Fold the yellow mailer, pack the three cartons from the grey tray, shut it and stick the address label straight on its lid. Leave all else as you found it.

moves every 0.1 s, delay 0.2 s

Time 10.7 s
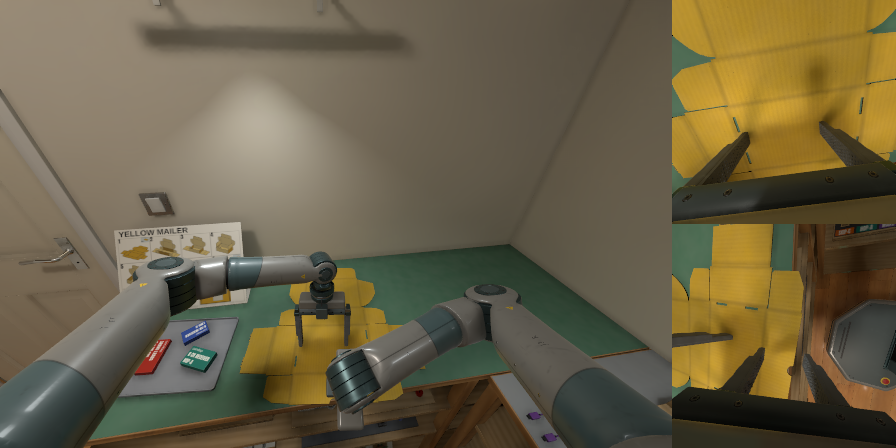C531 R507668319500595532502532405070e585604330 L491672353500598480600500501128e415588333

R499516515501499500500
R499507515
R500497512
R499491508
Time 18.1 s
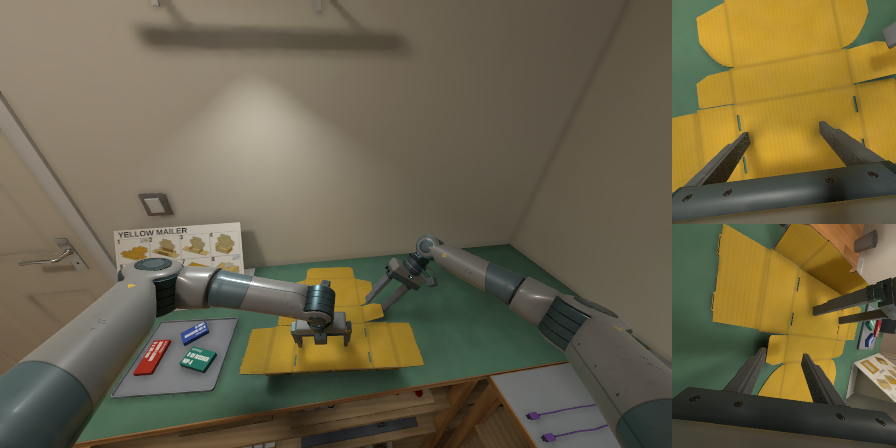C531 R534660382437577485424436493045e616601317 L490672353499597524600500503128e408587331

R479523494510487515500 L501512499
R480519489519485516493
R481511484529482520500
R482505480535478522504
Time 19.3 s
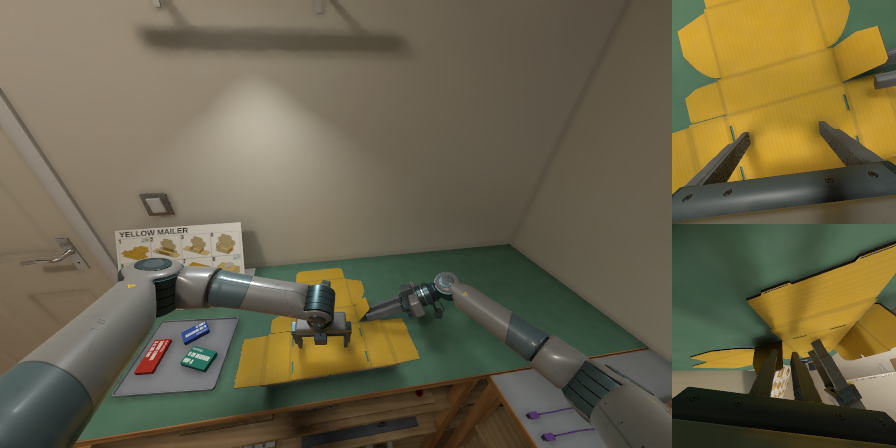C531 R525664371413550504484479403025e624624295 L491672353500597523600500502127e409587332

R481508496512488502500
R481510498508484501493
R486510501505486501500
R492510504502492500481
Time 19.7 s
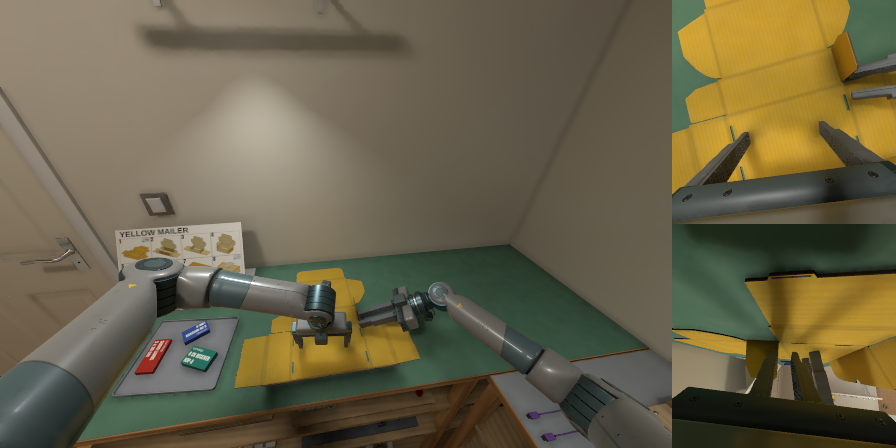C531 R519667370412547502497498400019e619628295 L491672353500597523600500502127e409587332

R497513506
R498516504
R500515504
hold
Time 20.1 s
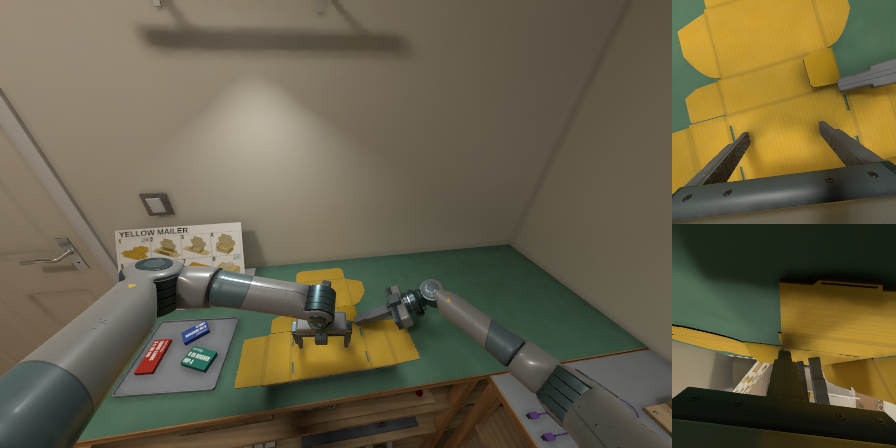C531 R517670371412546496505500400000e614629299 L491672353499597523600500502127e409587332

hold
hold
R502503502
R505494501
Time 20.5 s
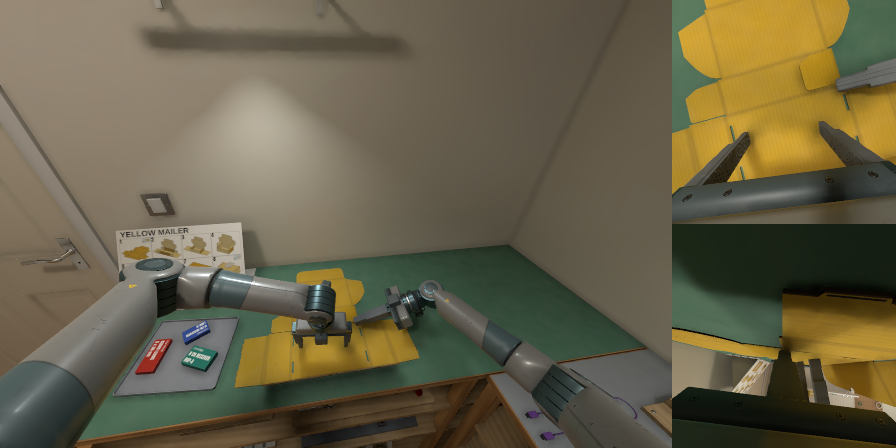C531 R517670372411545496505500400000e613629300 L491672354499597524600500502127e409587333

R512488502
R521482504
R529480504
R533481504498501498514 L501511502501502500500
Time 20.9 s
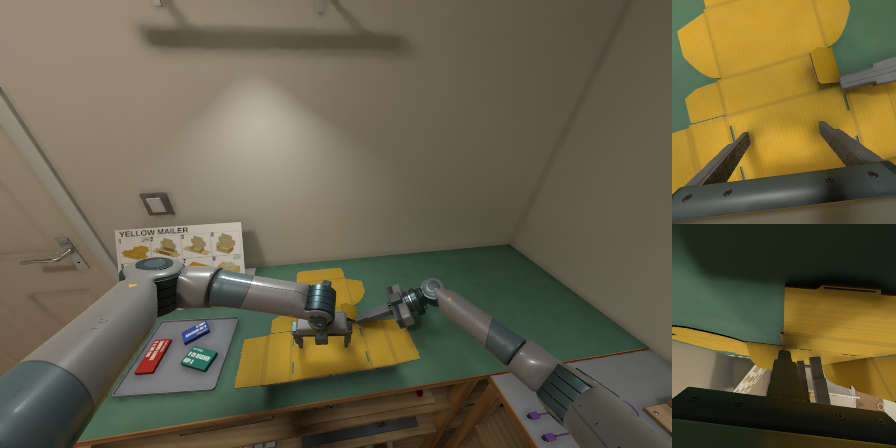C531 R520667371412547496504500400000e617627298 L491672353500597523600500502127e409587332

R534485499488504493508 L505511504501505500500
R531489494477508486511 L510511507501508500500
R527491491469511480500 L514512508501511500500
R522490490467514478506 L516512508501512500500
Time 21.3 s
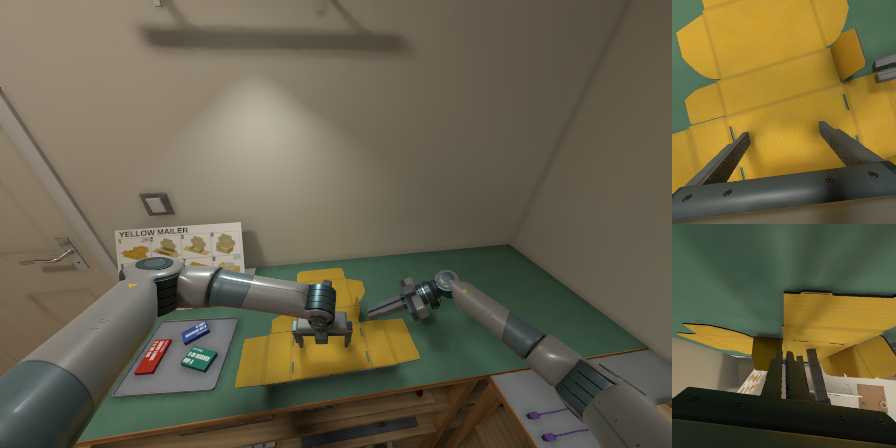C531 R531661371415553495499489401011e624620298 L492672354500597523600500499128e410587332

R516487494468515477500 L512512505
R511483497470517476505
R505479501472518475500 L501512500
R501476504473520474505 L498512499
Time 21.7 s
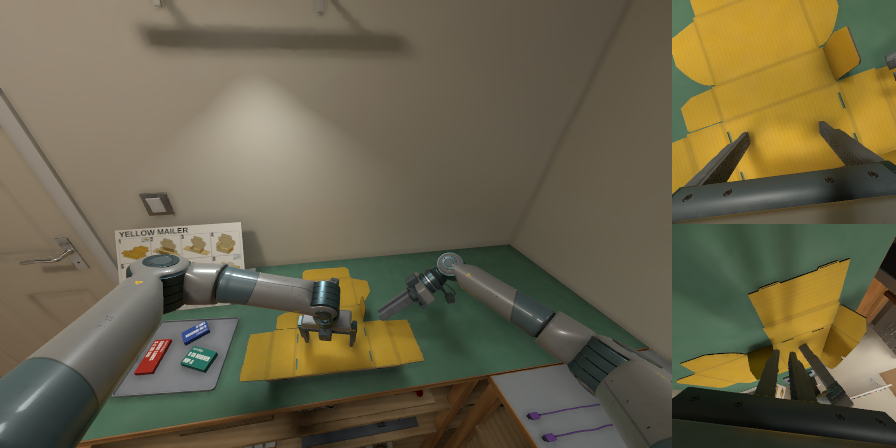C531 R537657369429569485476456414022e626608305 L496672355502597523600500490128e412586333

R496475508475521473500
R493476510476522472504
R490481513478523471500
R488486513480524471504
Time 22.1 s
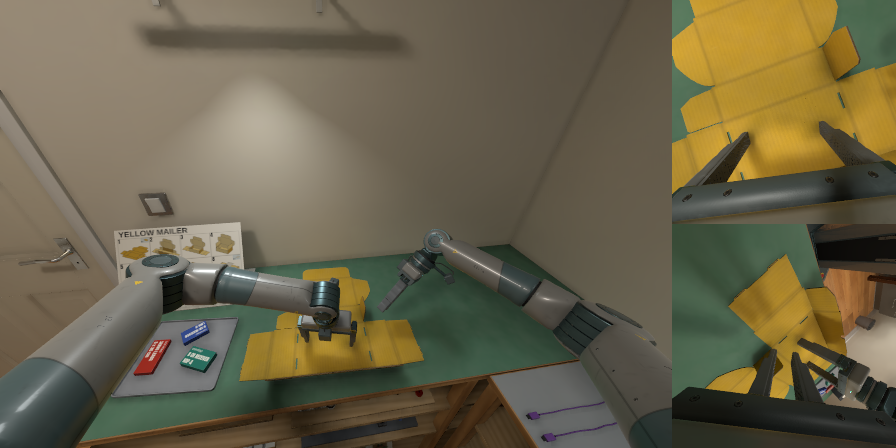C531 R536649371448582476442446439031e619597317 L495672355502597523600500490128e412586333

R487495513483525470500
R487502512485526470504
R486510511488525471500
R487513510491522473500
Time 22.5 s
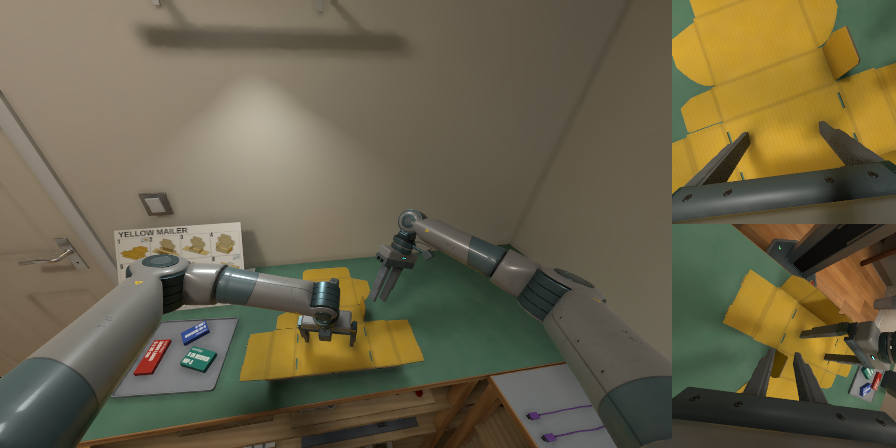C531 R533647375470590469412461472039e605588329 L495672355502597523600500490128e412586333

R489512507494516480500
R493508504497510487500
R497504502499505494500
R499501500500502497504
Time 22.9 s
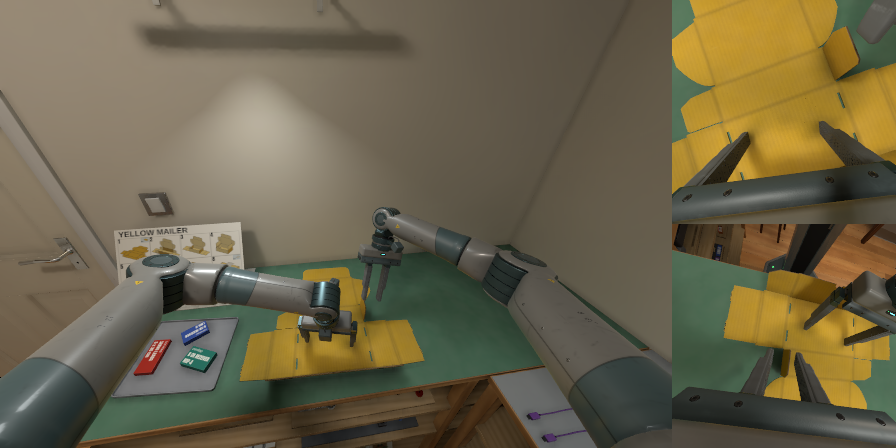C531 R529650378486593465402484495039e591585335 L496672355502597523600500490128e412586332

R500500500
R500500500500500500497
R500500500
hold
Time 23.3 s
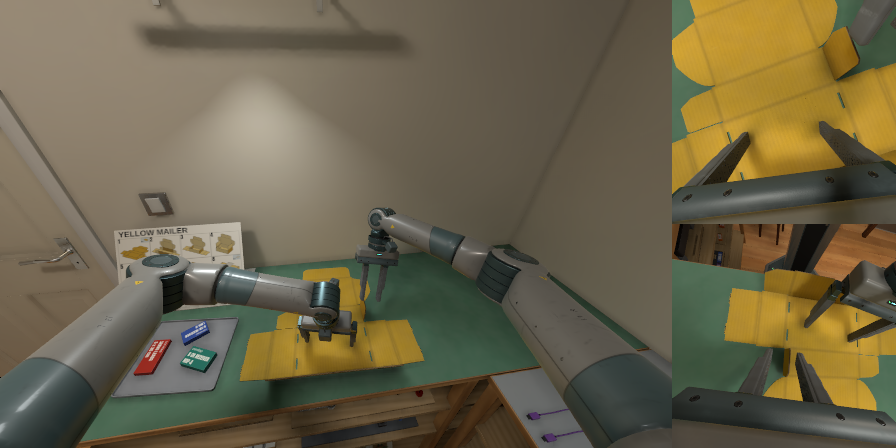C531 R529651378488593465401486496040e590585335 L496672355502597524600500490128e412586333

hold
hold
R492513504501497496494 L499512499
R486527507501494493490 L500512499
R484540507501493493500
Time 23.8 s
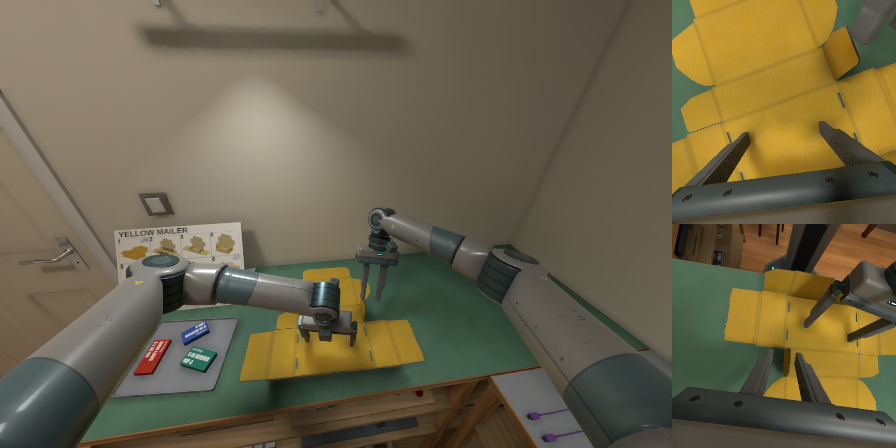C531 R529651378488593465401486496034e589585335 L496672355502597524600500490128e412586333

R489544505501496495492 L500512499500502500500
R495542502501498498500
R498536500501499499490
R499523499
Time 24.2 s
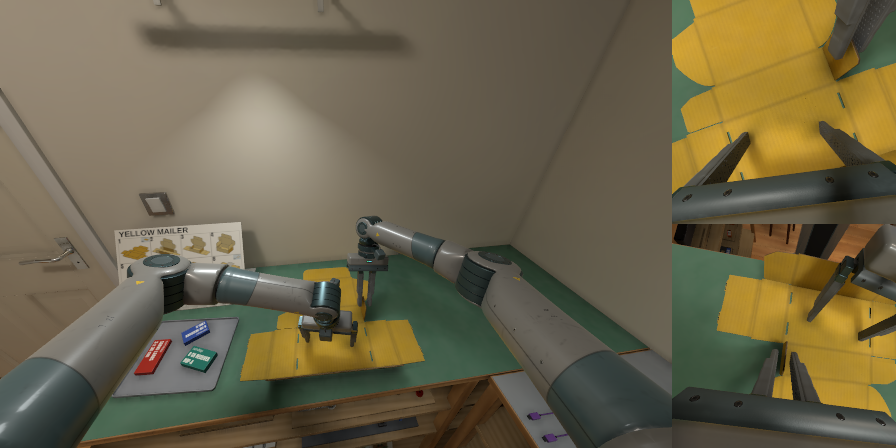C531 R525663380497594465401493490022e578590336 L496672355502597524600500490128e413586333

R499511500501500500488
hold
R499502500501500502500
R499501500502500509500
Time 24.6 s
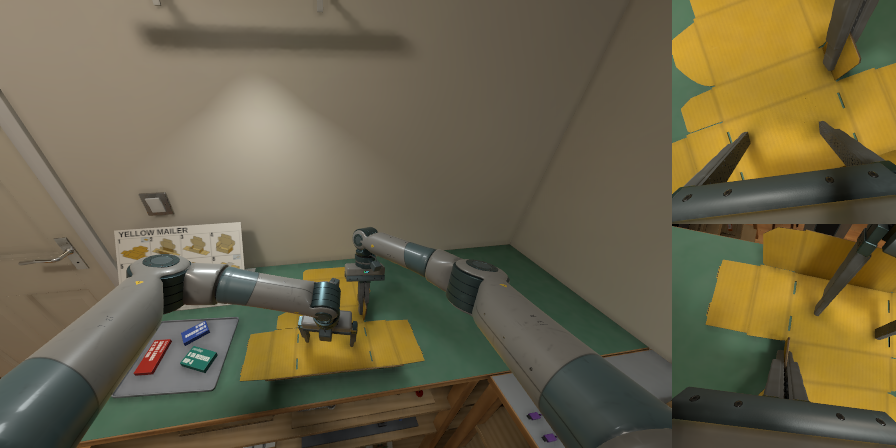C531 R524671380498594465401494490002e575593336 L496672355502597524600500490128e412586333

R500501500505500517500
R500500499509499526500
R501499499513497531500
R501498498518495535500
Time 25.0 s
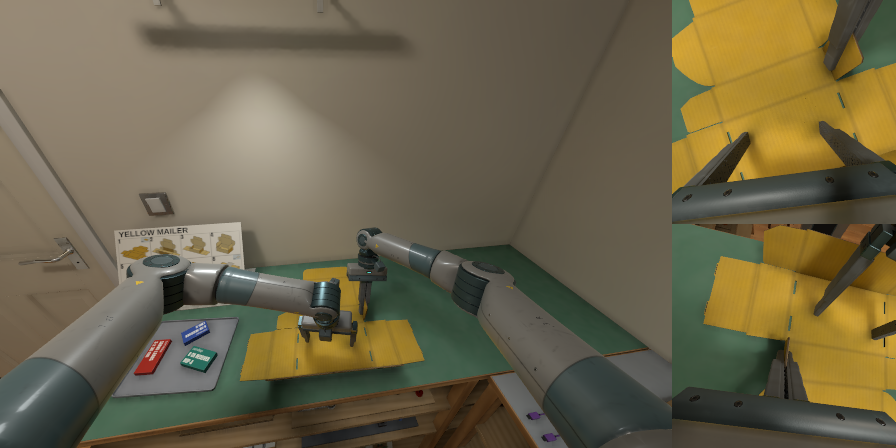C531 R524670380487594467402483489002e586595333 L496672355502597524600500490128e412586333

R500497497523493536500
R500496497527490536500
R500495496531487536500
R500495495533484535500
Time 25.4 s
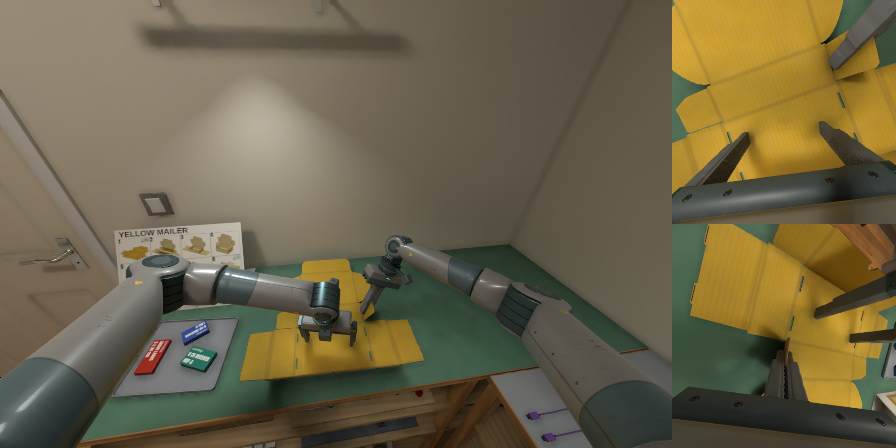C531 R525669380452586484417449476002e609604320 L495672356502597524600500490128e412586333

R500495494535481533500
R499495493537479529500
R499495492539478525500
R499496491540478521500
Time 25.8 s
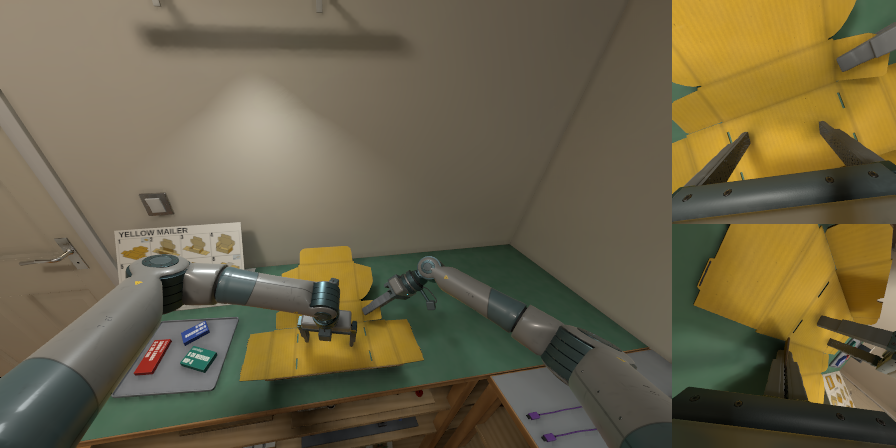C531 R526667378422562499450436441002e620617304 L495672355502597524600500490128e412586333

R499497490539479517500
R499498490537481513500
R499499491534483510500
R498499491530486507500
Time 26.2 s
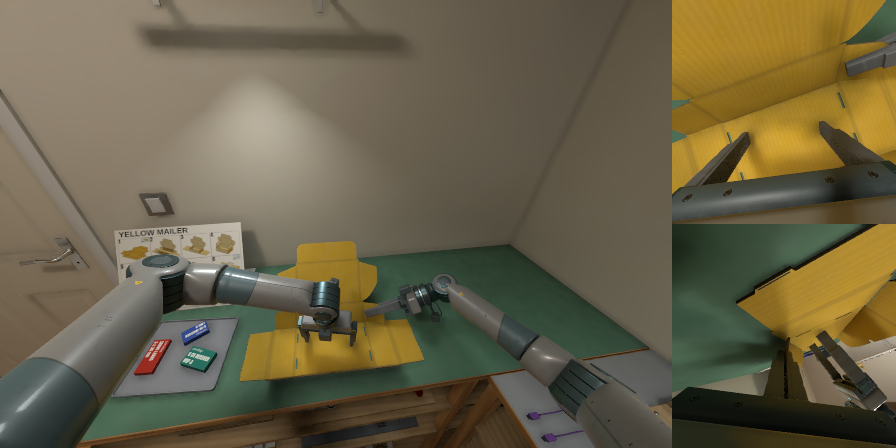C531 R526665375409542500482462409002e618627296 L495672355502597524600500490128e412586333

R498500493524489505500
R498500495516493503500
hold
hold
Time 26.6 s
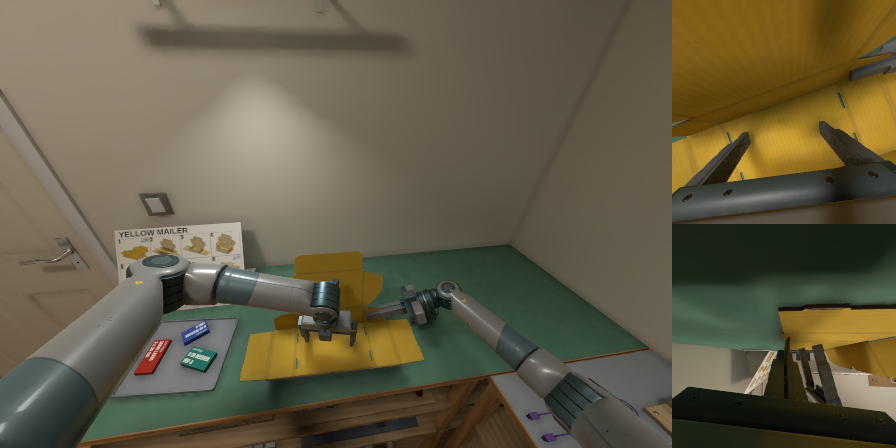C531 R527665373406535499499494400002e617630294 L495672356502597524600500490128e412586333

hold
hold
R498500496501500499500
R498500494501501498514
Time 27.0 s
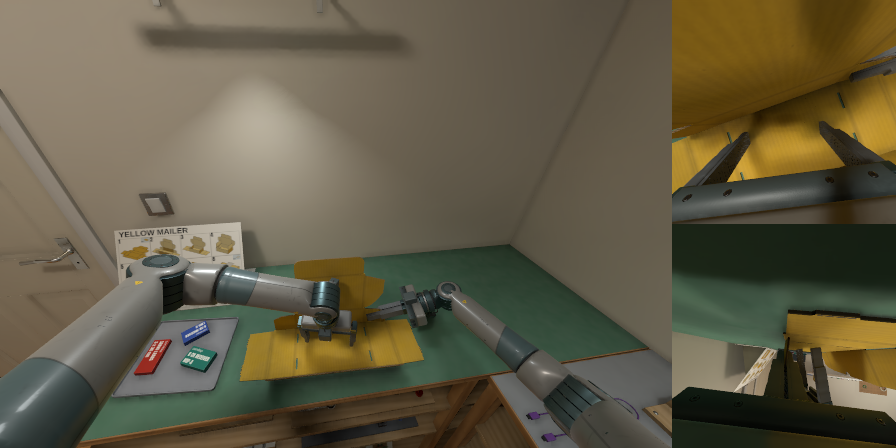C531 R527665373406534499501498400002e617630294 L495672356502597524600500490128e412586333

R496500491501501496512
R494500490500501494518
R489500491499501493500
R484501495498502492500
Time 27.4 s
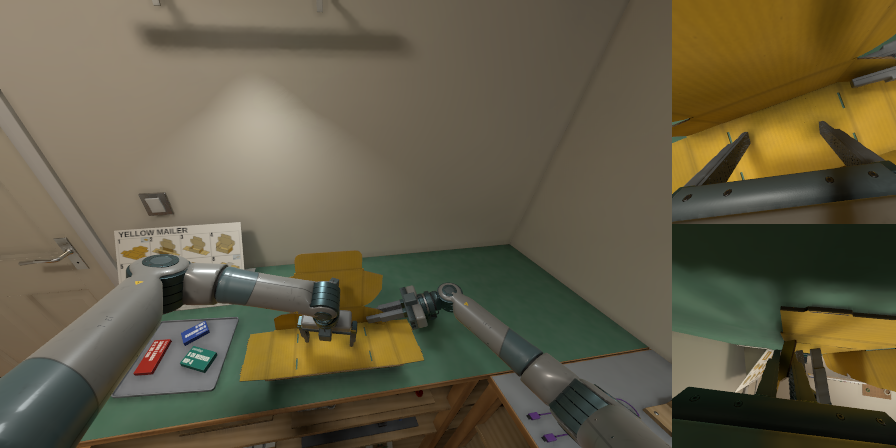C531 R526665371407538501498499400026e619630292 L495672355502597523600500490128e412586333

R477502496498500493500
R474503496499498494500
R472506495501490496496
R478508496503485498492
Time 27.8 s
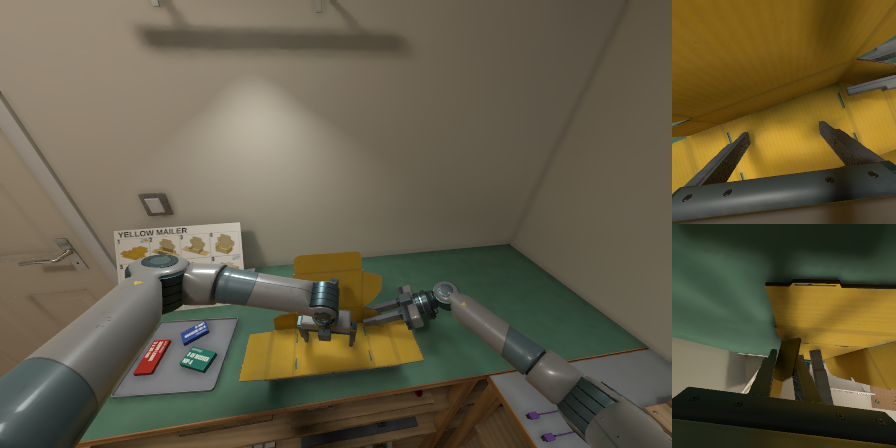C531 R521666371411545503496497400026e619628293 L495672355502597524600500490128e411586333

R485509498503485500500
R491510501502491500490
R496512503501497500481
R498517501
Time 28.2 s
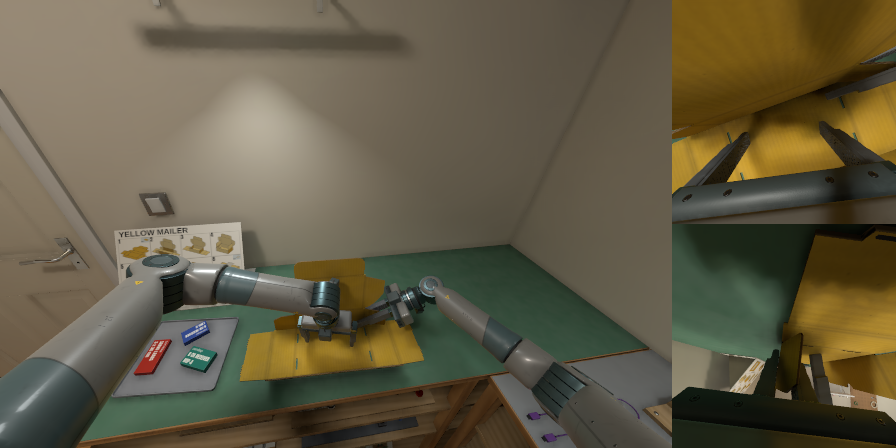C531 R516668371412547491510500400009e612628300 L496672355502597523600500490128e412586333

R498518499
hold
hold
hold
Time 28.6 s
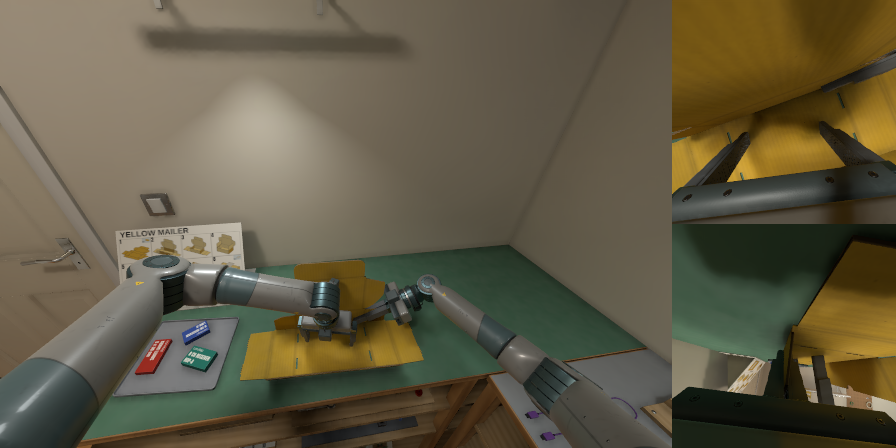C531 R516669373412546491510501401003e611628303 L496672357502597525599500490128e412586334

R499515498 L500495499
R500513498 L496480498499502499500
R500512498 L475473496500501497500
L450471496501499494493
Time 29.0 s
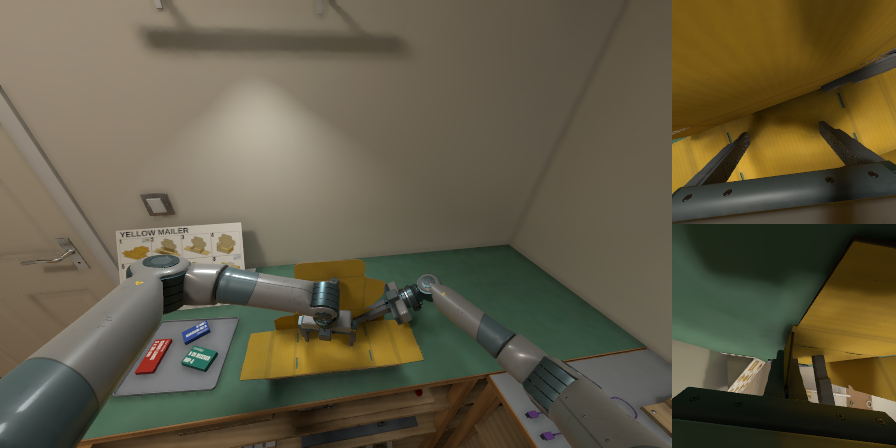C531 R516668372412546491511500401003e611628302 L495671356503597523599500489128e411585333

L431477494500497492500
L426479495500497490482
L426480498500496489500
L427482502500496488475e417484441
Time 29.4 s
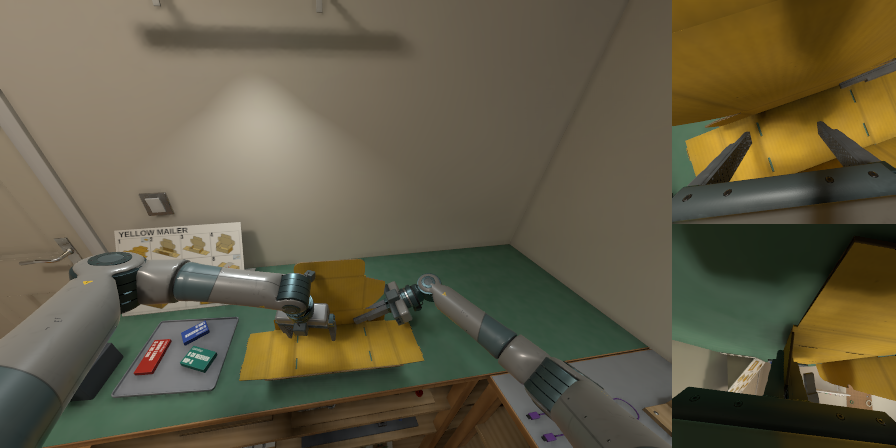C531 R516668372412546491511500401003e611628301 L476662354510596525599492491108e388579324

L429485510500495485500e424484436
L433489518499494483467e435489436
L446497527499494481500e453497447
L462504534498493480465
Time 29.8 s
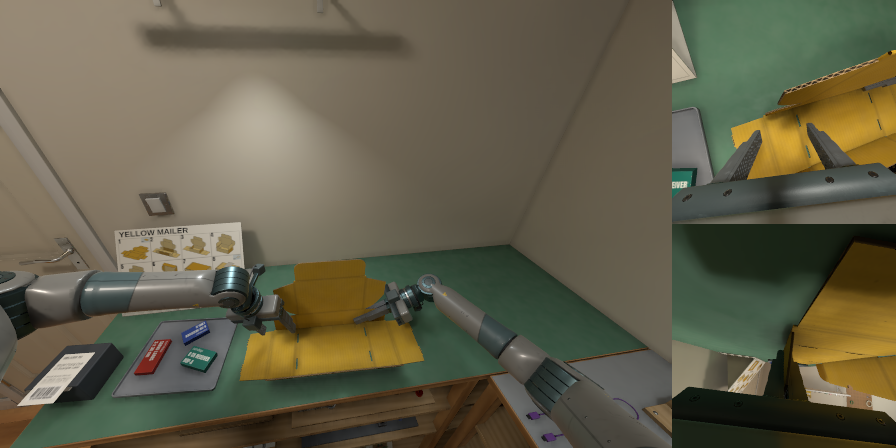C531 R516668372412546491510500401003e612628301 L452656356525593525597475497053e361574303

L484514537498493480500
L505522537498494481480
L530530526499495484500
L547532513500496489500
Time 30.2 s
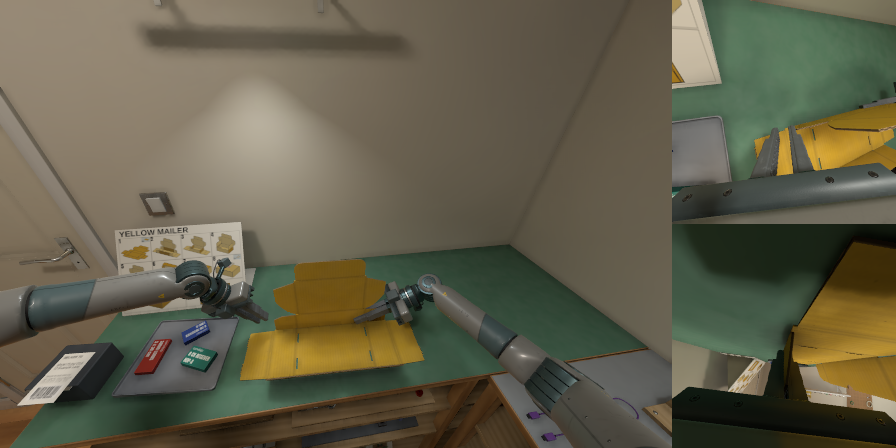C531 R517668372412546491510500401003e612628301 L444659368544586525588453505000e355578295

L544525490502496499500e519514519
L529514472505496508500
L518505460507495516500
L524503458506496524500
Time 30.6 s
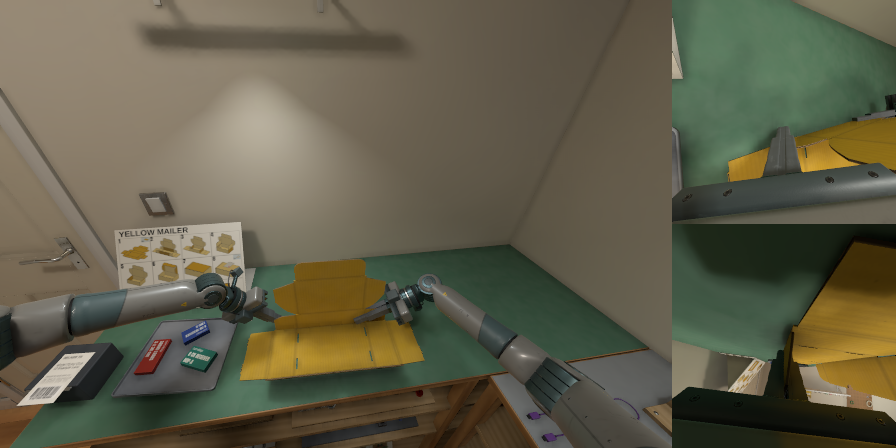C531 R516668371412546491511500401003e612628301 L456668368547583529585449508000e361584300

L536503465505496530500
L550501482503498530500
L554499500501499525500
L549499521499500516500
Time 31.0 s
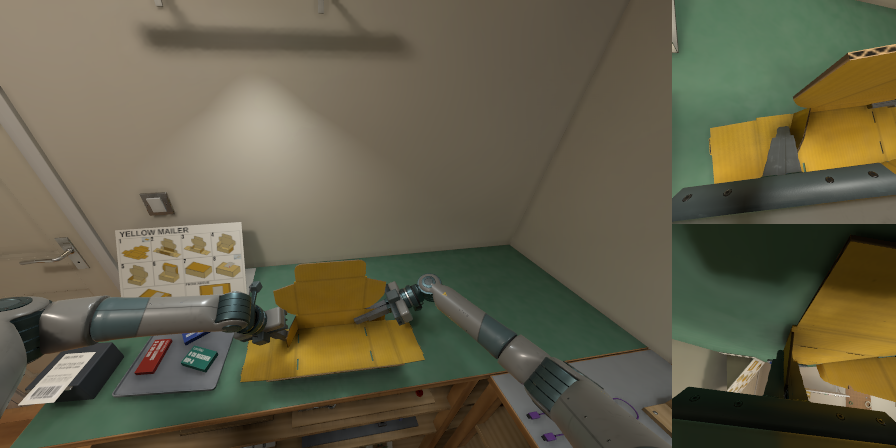C531 R517668372412547490511500401003e612628302 L467670356520591536596475509000e374588312

L537499530
L521499525499500503500
L506499508
L488500484e487498494
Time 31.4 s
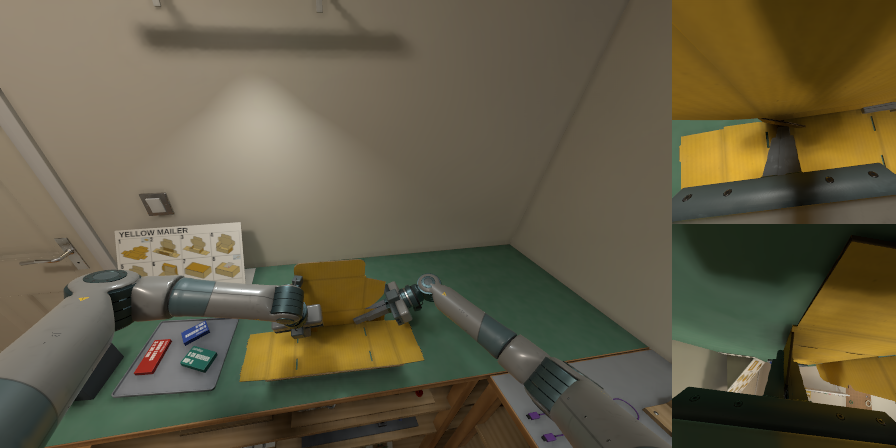C531 R516668372412546491510500401003e611628301 L480669363506594535599490510000e394588325

L472500470501500497500e466499481
L456500471501500491500
L446496485502500486500
L438487506502502487500
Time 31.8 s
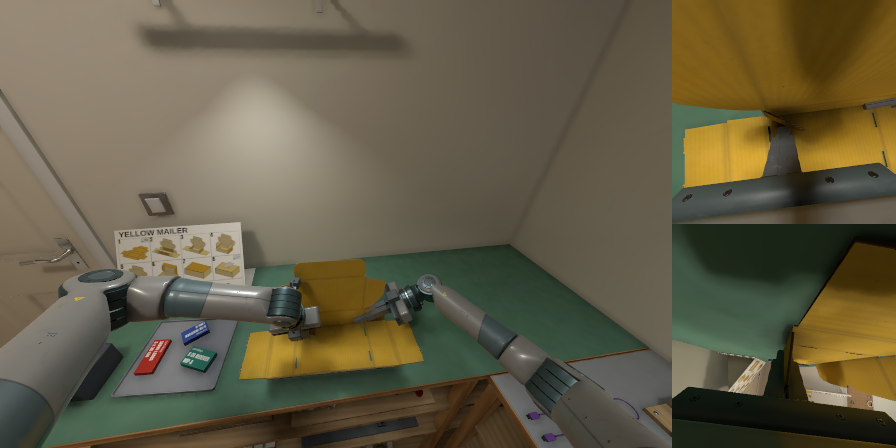C531 R516668372412546491510500401003e611628301 L473669356509593536599486510000e385587320

L433478519503504492500
L429475520503505495500
L427479508504505496500
L427485488504505497500e447475433
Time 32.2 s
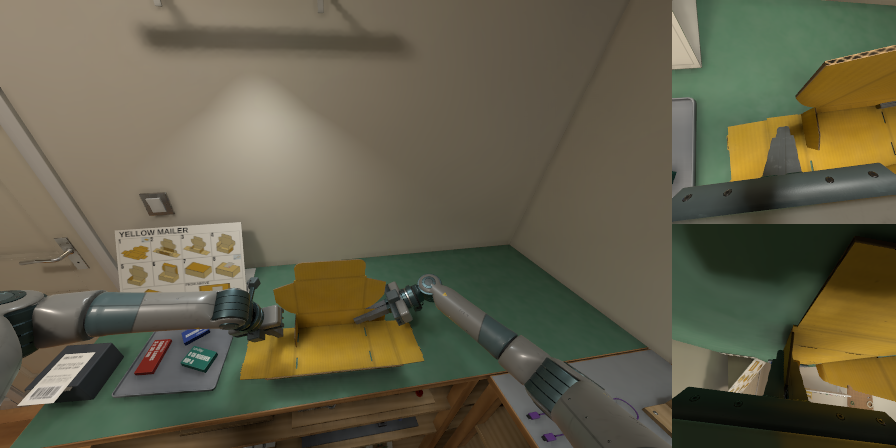C531 R517668372412546491510500401003e612628301 L451664360522590538597474506000e362581302

L435493467504504497500
L455502448503504498500
L482510436502503498500
L515516436
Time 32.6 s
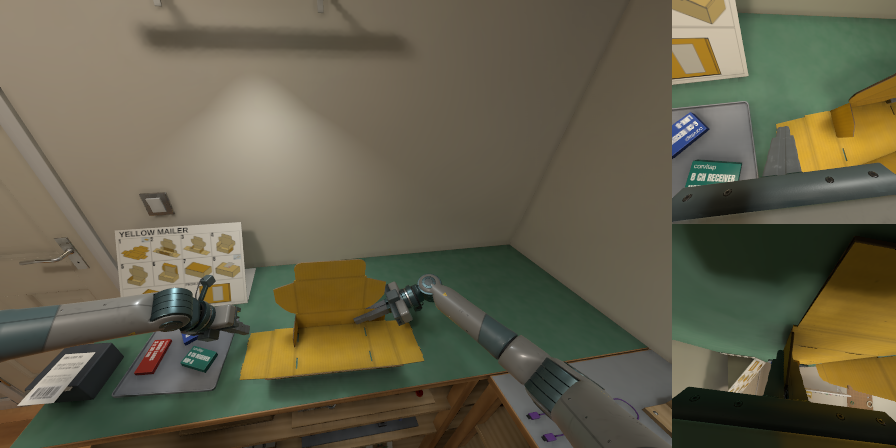C531 R517668372412547491510500401003e612628301 L429660352527587541596471499000e345574279

L542519442501502499500
L563520452e520538528
L573520459501501499500e532547544
L576518466501501499500
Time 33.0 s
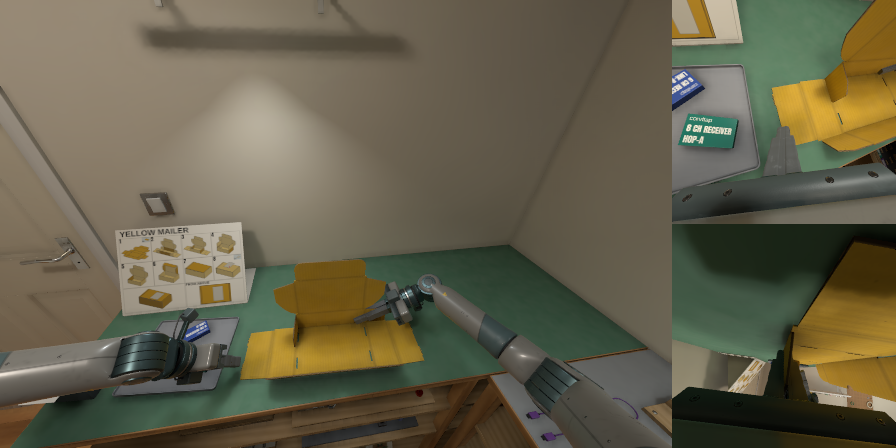C531 R517668372412547491510500401003e612628302 L438666332529586541595470496000e344581274

L566513479501500500500
L542499506500499503500
L523487533499497506500
L519481546498496510500
